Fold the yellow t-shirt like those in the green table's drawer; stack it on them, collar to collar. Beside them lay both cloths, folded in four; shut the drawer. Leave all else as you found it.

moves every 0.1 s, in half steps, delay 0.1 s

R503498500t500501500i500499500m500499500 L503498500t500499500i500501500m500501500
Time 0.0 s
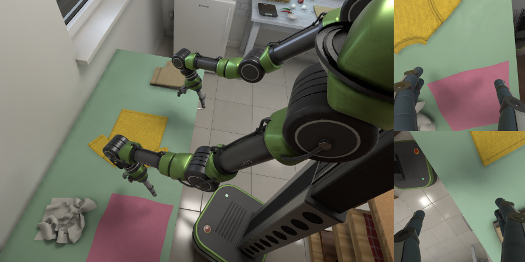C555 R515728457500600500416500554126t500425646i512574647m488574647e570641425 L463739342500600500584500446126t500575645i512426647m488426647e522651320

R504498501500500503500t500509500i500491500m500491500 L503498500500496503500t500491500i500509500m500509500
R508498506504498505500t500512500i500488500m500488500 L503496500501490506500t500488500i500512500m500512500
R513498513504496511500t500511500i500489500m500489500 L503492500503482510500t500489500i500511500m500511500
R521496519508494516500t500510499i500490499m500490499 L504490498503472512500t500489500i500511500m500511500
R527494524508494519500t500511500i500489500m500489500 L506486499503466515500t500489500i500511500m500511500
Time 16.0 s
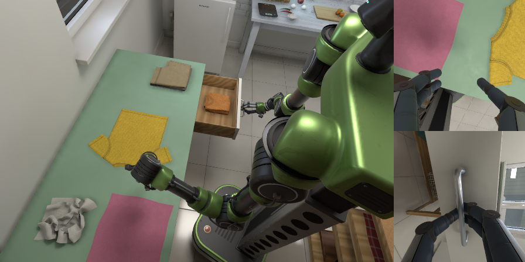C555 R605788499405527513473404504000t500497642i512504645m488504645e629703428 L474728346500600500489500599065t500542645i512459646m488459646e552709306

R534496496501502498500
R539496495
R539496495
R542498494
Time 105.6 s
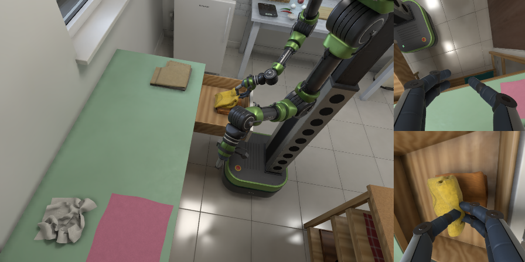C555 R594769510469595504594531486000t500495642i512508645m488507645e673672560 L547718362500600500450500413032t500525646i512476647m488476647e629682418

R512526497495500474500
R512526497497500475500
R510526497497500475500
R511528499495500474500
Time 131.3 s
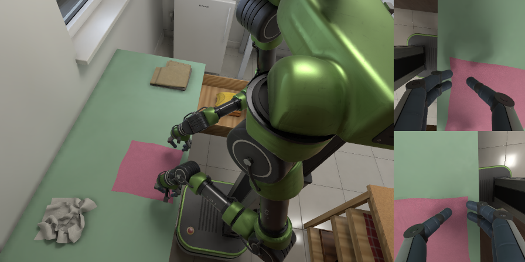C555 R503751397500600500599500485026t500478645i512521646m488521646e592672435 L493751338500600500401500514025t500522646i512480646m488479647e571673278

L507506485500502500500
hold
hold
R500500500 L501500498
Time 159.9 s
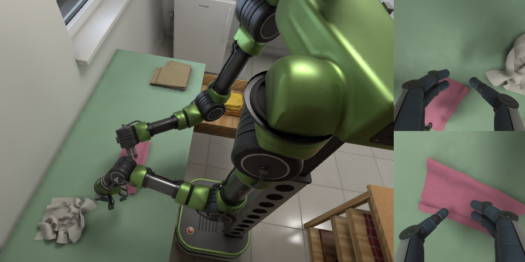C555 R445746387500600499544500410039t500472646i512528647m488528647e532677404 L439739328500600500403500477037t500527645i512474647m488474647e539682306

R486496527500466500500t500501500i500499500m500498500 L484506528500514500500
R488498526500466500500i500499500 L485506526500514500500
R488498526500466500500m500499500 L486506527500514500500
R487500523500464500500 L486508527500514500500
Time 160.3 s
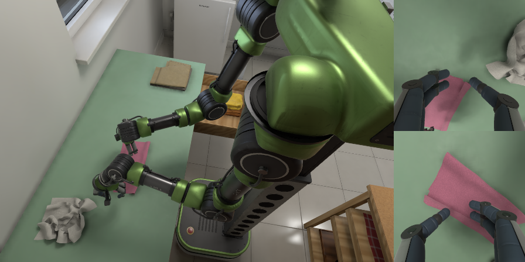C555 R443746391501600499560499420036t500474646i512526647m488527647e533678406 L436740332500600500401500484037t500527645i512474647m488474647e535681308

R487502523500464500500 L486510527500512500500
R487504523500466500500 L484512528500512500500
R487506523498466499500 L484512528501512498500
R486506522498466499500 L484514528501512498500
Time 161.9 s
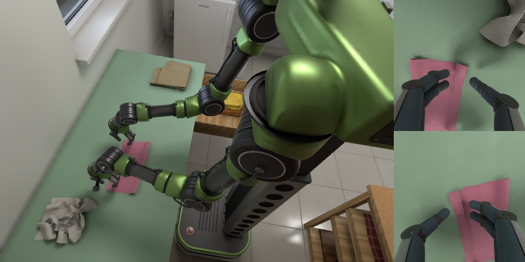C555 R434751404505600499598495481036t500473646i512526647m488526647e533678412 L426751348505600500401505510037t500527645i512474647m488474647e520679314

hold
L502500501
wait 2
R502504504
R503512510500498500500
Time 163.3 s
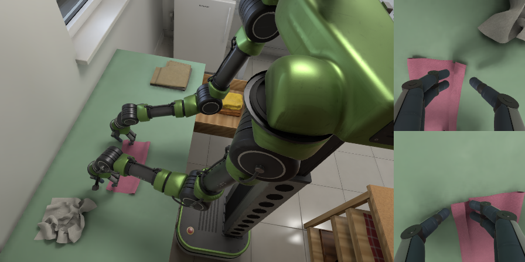C555 R433759407506600499599494485036t500473646i512526647m488526647e531678412 L426751349505600499401505511037t500527645i512474647m488474647e519678315

hold
Rt500499500
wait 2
R501502498t500501500i500498500m500498500
R500502500t500505499i500496499m500495499
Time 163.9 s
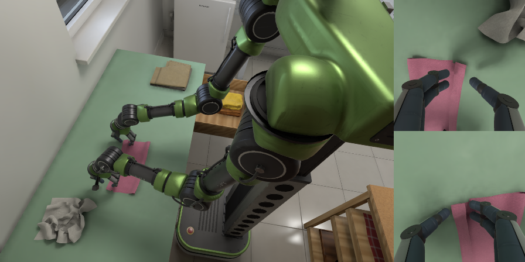C555 R433759407505600499599495485035t500474645i512526647m488526647e530678412 L426751349505600499401505511037t500527645i512474647m488474647e519678315

R497502500t500509498i500493498m500492498
R497502500t500509498i500493498m500493498
R497500500t500510497i500492498m500492498
R497498500t500509497i500492498m500493498
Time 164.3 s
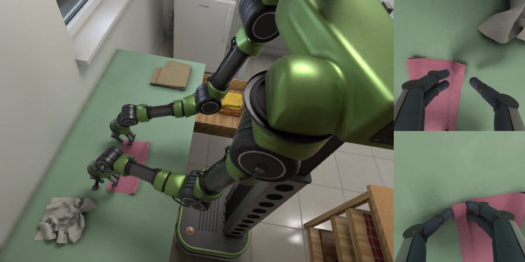C555 R433760407506600499599494485020t500482643i512520645m488519645e529677412 L426751349505600499401505511037t500527645i512474647m488474647e519678315

R494498501t500507498i500493499m500493499
R494498501t500505499i500495499m500495499
R494498501t500504500i500496500m500496500
R494498501t500503500i500496500m500496500
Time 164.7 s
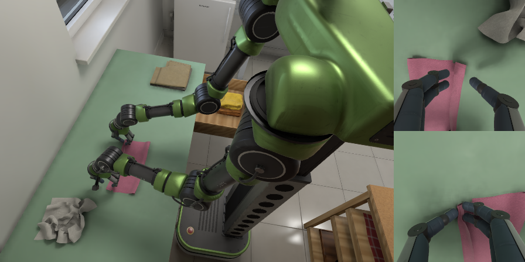C555 R432760407506600499599494485005t500490641i512512643m488512644e528677412 L426751349505600499401505511037t500527645i512474647m488474647e519678315

Rt500503500
R497498500t500503500i500496500m500496500
R497498500t500503499m500496499
R494498501t500504499i500496499m500496499
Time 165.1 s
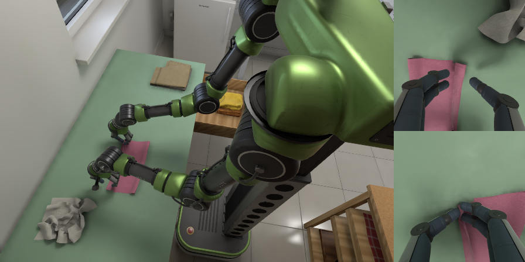C555 R431760408506600499599494485000t500493641i512509644m488509644e527677412 L426751349505600499401505511037t500527645i512474647m488474647e519678315

Rt500504499i500496499m500496499
R494500501
hold
Rt500504499i500496499m500496499
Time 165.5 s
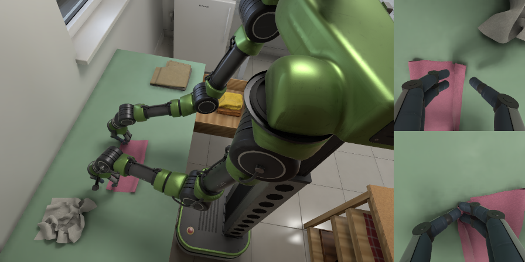C555 R430760408506600499599494485000t500495641i512508644m488507644e526676412 L426751349505600499401505511037t500527645i512474647m488474647e519678315

hold
Rm500495499
Rt500505498i500495498
hold
Rm500495498
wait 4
R503494500
R503490500500500497500
R501482498499500494500
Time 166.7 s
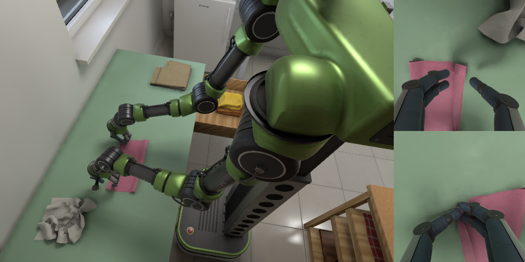C555 R430760408506600499599494485000t500495642i512507644m488507645e526676412 L426751349505600499401505511037t500527645i512474647m488474647e519678315

R501476498
R502470497499500494500
R502470497499500494500
R502470497499500492500
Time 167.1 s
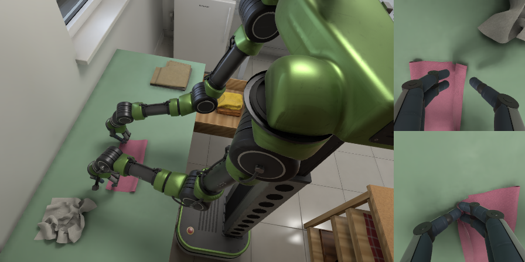C555 R430756407509600498599491485000t500495642i512507644m488507645e526676412 L426751349505600499401505511037t500527645i512474647m488474647e519678315

R502470497499500492500
R501470496499500492500
R502470497499500492500
R502472497
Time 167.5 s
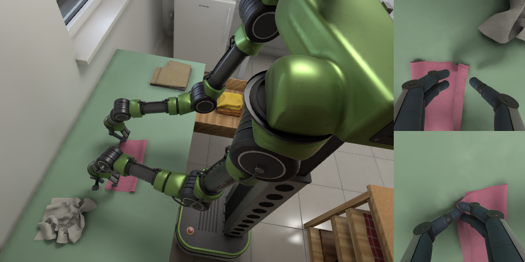C555 R430752407513599498598487485000t500495642i512507644m488507645e524676412 L426751349505600499401505511037t500527645i512474647m488474647e519678315

R501474498499500494500
R501480498
R501484498500500497500
R503490500500500497500
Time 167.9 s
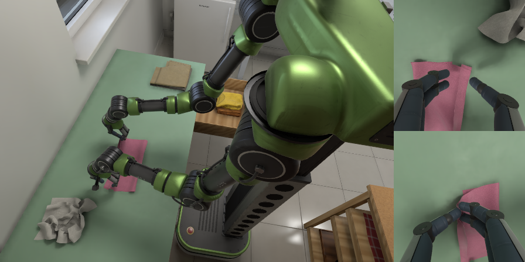C555 R430748407516599497598484485000t500495642i512507644m488507645e523675412 L426751349505600499401505511037t500527645i512474647m488474647e519678315

hold
hold
hold
L497504500m500501500
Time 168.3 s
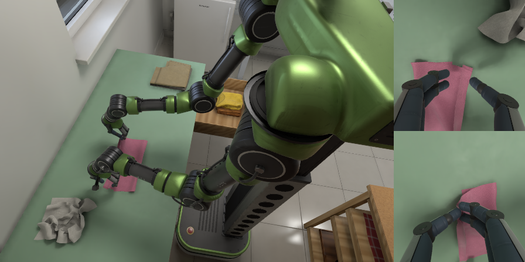C555 R430747407517598497597483486000t500495642i512507644m488507645e523675412 L426751349505600499401505511037t500527645i512474647m488474647e519678315

L492512501500502500500t500496499i500503499m500504499
L484522501t500498500i500502500m500502500
L480530503500504500500t500495499i500504499m500504499
L483532502t500500501i500501500m500500501
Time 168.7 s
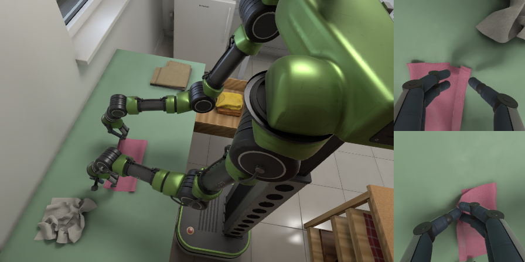C555 R430747407517598497597483486000t500495642i512507644m488507645e523675412 L424754349505600499401505512032t500525645i512476646m488477646e517678316

L490532503m500499500
L496526502i500499501
L500520500500500503500
L503512500
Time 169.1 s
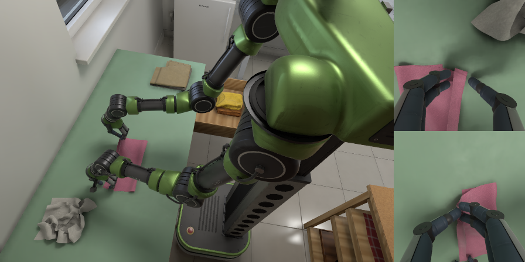C555 R430747407517598497597483486000t500495642i512507644m488507645e523675412 L422759349505600499401505513033t500525646i512476647m488476647e514677317

hold
L503502500
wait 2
L500504500t500497499i500502499m500501500
Lt500494498i500505499m500504499
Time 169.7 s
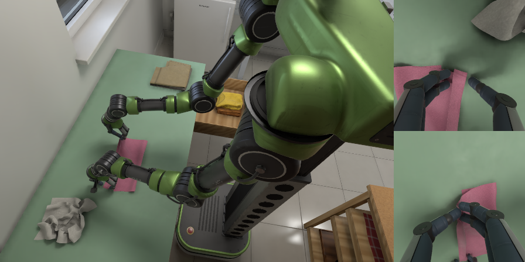C555 R430747407517598497597483486000t500495642i512507644m488507645e523675412 L422759349504600500401504513032t500525646i512476647m488476646e514677317

L497504500t500490497i500508498m500507498
hold
L496500499t500490497i500508498m500508498
L496498499t500492498i500507499m500507499
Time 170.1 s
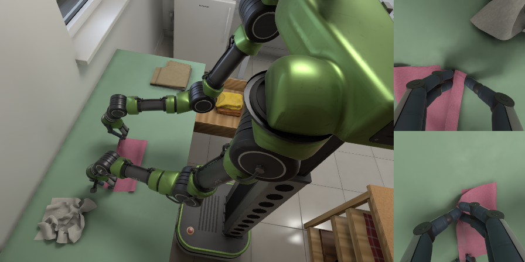C555 R430747407517598497597483486000t500495642i512507644m488507645e523675412 L421760349504600499401504513017t500516643i512482645m488482645e513676317

L494498501t500493498i500506498m500506499
L494498501t500495499i500505499m500505499
L494498501t500496499i500504499m500504499
L494498501t500497500i500504500m500504500
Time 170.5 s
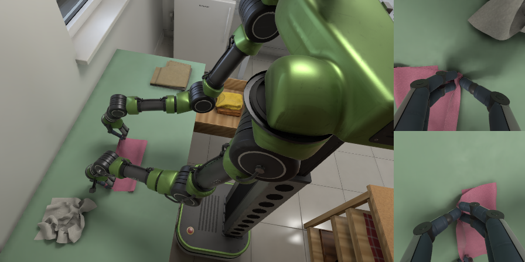C555 R430747407517598497597483486000t500495642i512507644m488507645e523675412 L420760349504600499401504513003t500508641i512489644m488488644e512676317

Lt500497500
L497498500i500503500m500503500
L497498500t500496499i500504499m500504499
L494500501i500505499m500504499
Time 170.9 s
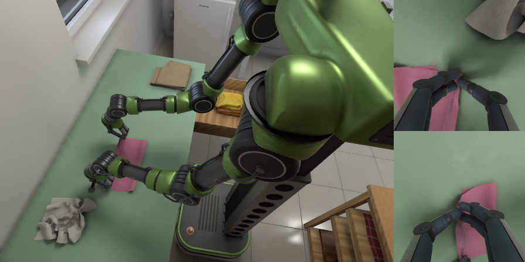C555 R430747407517598497597483486000t500495642i512507644m488507645e523675412 L419760349504600499401504513000t500506641i512491644m488491644e511675318

Lt500496499m500504499
hold
Lm500504499
Lt500495499i500505499m500505499
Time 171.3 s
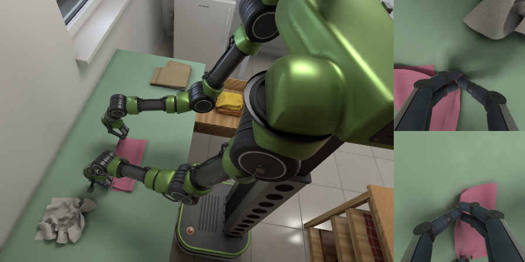C555 R430747407517598497597483486000t500495642i512507644m488507645e523675412 L419760350504600499401504513000t500506642i512492645m488492645e510675318

Li500505498
Lt500495498i500506498
Lt500494498i500507498m500506498
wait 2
R504492498 L506490499
R508482499500500503500 L508478499500500497500t500493497
R514470498 L512460497i500507497m500507497
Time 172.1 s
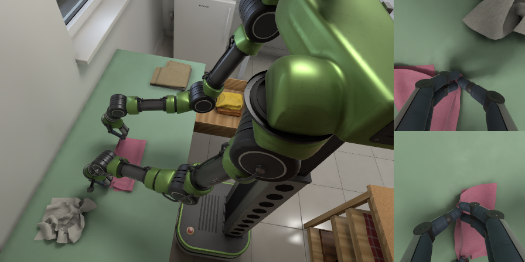C555 R430746406517599497597483486000t500495642i512507644m488507645e524675412 L419759350504600499401504513000t500504642i512494645m488492645e511675318

R521460499501502506500 L516446495499500494500
R527456498 L521438496499500494500
R530456498501502506500 L524436495499500494500
R534460496 L524438495499500494500
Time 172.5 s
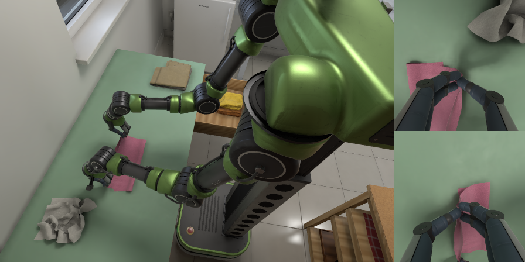C555 R434740406514599497598486485000t500495642i512507644m488507645e529677412 L422750349507600499401507512000t500504642i512494645m488492645e514677316

R536464495500502503500 L526442495499500494500
R541466496 L529444495499500494500
R544466496500500503500 L536448492
R546468495 L545452491
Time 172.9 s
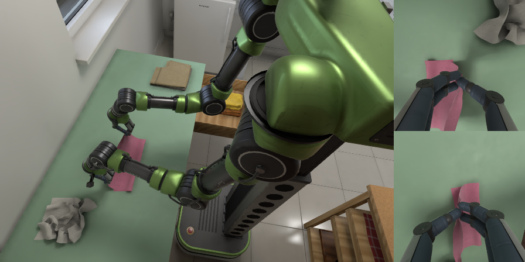C555 R439734406512599497598487484000t500495642i512507644m488507645e536679413 L426741348510600499401510512000t500504642i512494645m488492645e518678315

R548470494500500503500 L549454492
R548472494 L553456490
R549474492502500501500 L553458490
R548476494500500503500 L556460490
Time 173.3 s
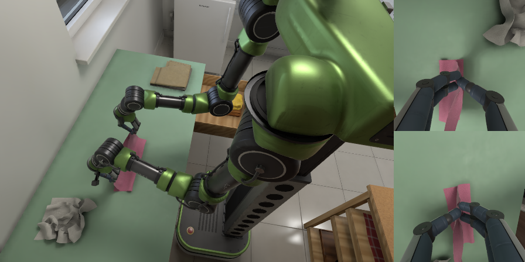C555 R447730405511599498598489484000t500495642i512507644m488507645e543681413 L434734347510600499401510512000t500504642i512494645m488492645e525680312

R548482494 L557464491
R550486493500500503500 L559466489
R553490493500500503500 L559470489
R556492493500500503500 L561478489
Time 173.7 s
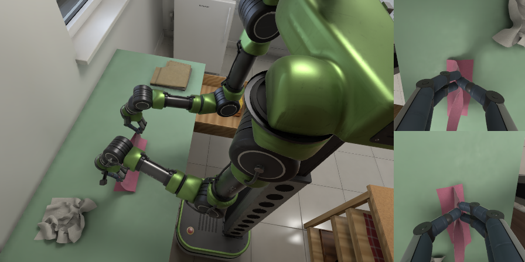C555 R454727404509600498598491484000t500495642i512507644m488507645e551681414 L442729345510600499401510512000t500504642i512494645m488492645e533681309

R556494493500500503500 L564486489502500501500
R553494493500500503500 L567490488500500503500
R550496493500500503500 L569492490500500503500
R550502493 L569492490500500503500
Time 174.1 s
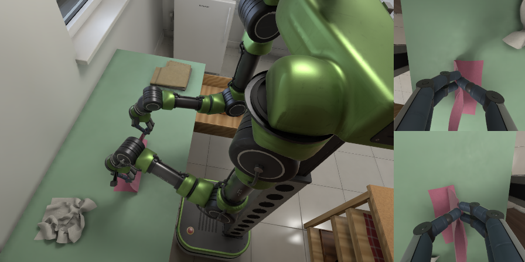C555 R463727402508600498598492484000t500495642i512507644m488507645e560682415 L453727343509600499401509512000t500504642i512494645m488492645e543682305

R548512494501500498500 L566496490500500503500
R542524494501500496500 L561510489500500500500
R535532494499500494500 L555524491500500497500
R524538495497500490500 L542538494499500492500
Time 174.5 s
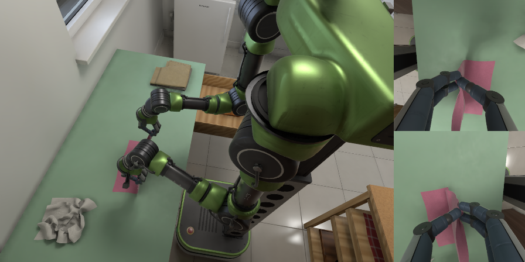C555 R469729402509600499598491484000t500495642i512507644m488507645e566681417 L463728342508600499401508513000t500504642i512494645m488492645e551681300

R511536499497500488500 L528542496499500489500
R502532501497500485500 L514542498499500484500
R496526502497500485500 L503536500498500483500
R496522502498500486500 L496528499498500486500
